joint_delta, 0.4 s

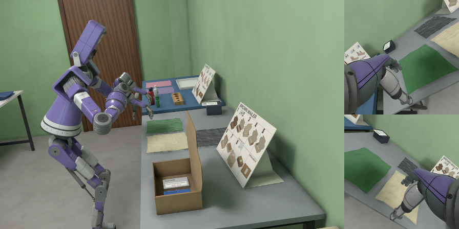R joints 62 47 -45 139 32 -100 62, 421 -142 158, 0 0 -100, 100 1 0, 90, tips 15 -6 124, 21 98 127, 4 99 125, -12 100 122. L joints 52 37 -31 138 25 -107 50, 427 148 157, 0 0 -100, -100 -1 0, 84, tips 15 3 124, 21 -96 126, 4 -97 125, -13 -96 122. Torso joints 444. Base. Camera 480 -1953 779, 7 94 -33, 99 -10 -9

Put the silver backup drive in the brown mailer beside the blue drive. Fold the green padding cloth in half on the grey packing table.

R499502501500501502500501t500500500i500503499m500500500r500500500 L501499498499499499500500t500500500i500500500m500500500r500500500 B495537501
